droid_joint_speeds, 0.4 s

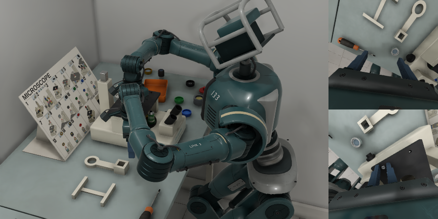R joints 97 23 -82 101 -81 100 -158, 415 -44 170, 0 0 -100, 84 -55 0, 19. L joints 107 44 -90 115 -75 95 76, 389 155 178, 1 0 -100, 8 -100 0, 84. Torso joints 290. Base. Camera 142 1357 1161, 9 -82 -56, -99 -11 -1

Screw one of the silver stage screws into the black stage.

[0.00, 0.00, 0.00, 0.00, 0.00, 0.00, -0.05, 0.83, 0.00, 0.00, 0.00, 0.00, 0.00, 0.00, 0.00, 0.24, 0.000, 0.000, 0.000, 0.000]
